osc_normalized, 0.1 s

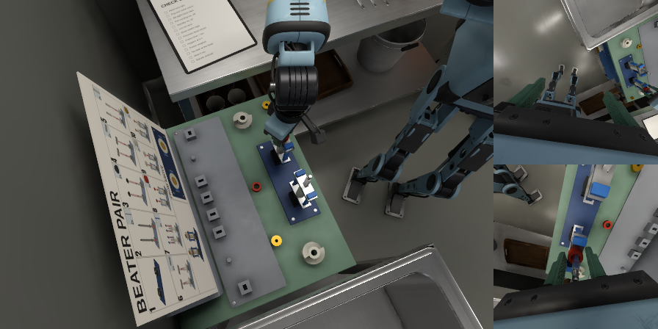R 293 -515 942, 0 -1 -100, 95 -32 0, 36. L 360 -61 1255, 0 0 -100, 0 -100 0, 110. Base. Camera 623 -480 1629, -31 -13 -94, -34 94 -1

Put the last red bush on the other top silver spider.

[-0.003, 0.005, 0.030, 0.000, 0.000, 0.000, 0.35, 0.000, 0.000, 0.000, 0.000, 0.000, 0.000, -1.00, 0.000, 0.000, 0.000]
